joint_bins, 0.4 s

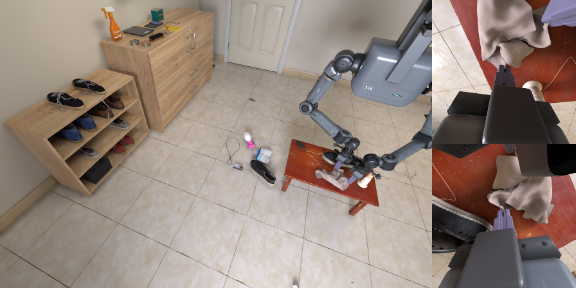R joints 0 18 -69 98 -4 -78 12, 196 12 299, 11 2 -99, 88 -46 9, 2. L joints -7 20 -35 99 -44 -70 -27, 279 101 299, 6 -8 -99, -95 31 -8, 2. Torso joints 82. Base. Camera 1384 -328 1405, -61 -32 -72, -49 87 3

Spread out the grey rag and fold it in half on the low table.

129 157 148 168 112 109 109 1 130 132 133 154 128 117 133 1 128 128 128 128
